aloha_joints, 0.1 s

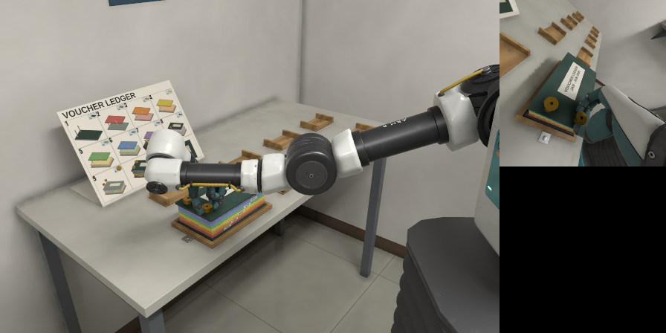R joints 65 3 28 -28 -113 125, 568 -358 93, 0 1 -100, -69 -72 0, 21, tips 15 28 125, 24 64 125, 6 65 125, -11 42 56, -22 42 51. Torso joints 333. Base. Camera 403 518 651, 6 -89 -45, -100 -5 -2
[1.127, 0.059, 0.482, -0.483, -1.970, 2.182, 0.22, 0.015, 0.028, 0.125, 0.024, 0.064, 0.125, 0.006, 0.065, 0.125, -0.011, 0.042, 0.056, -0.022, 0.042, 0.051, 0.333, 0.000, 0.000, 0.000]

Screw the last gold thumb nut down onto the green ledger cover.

[1.018, 0.050, 0.686, -0.555, -1.967, 1.977, 0.28, 0.015, 0.025, 0.125, 0.024, 0.068, 0.125, 0.006, 0.068, 0.125, -0.011, 0.043, 0.056, -0.021, 0.041, 0.052, 0.333, 0.000, 0.000, 0.000]
